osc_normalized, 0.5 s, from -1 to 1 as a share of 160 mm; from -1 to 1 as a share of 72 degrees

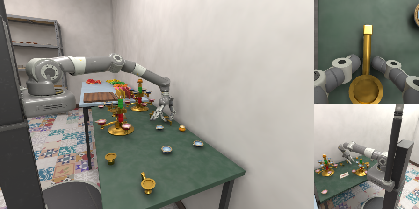R 751 -158 31, -16 -37 -91, -95 32 4, 17, tips 0 -22 176, 30 119 162, 0 18 178, -30 121 160. Base. Camera -24 -896 455, 64 71 -28, 75 -66 5

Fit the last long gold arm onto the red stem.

[0.000, 0.000, 0.000, 0.000, 0.000, 0.000, 1.00, 0.000, 0.073, -0.023, 0.000, -0.014, 0.014, 0.000, -0.102, -0.040, 0.000, -0.013, 0.013, 0.000, 0.000, 0.000]
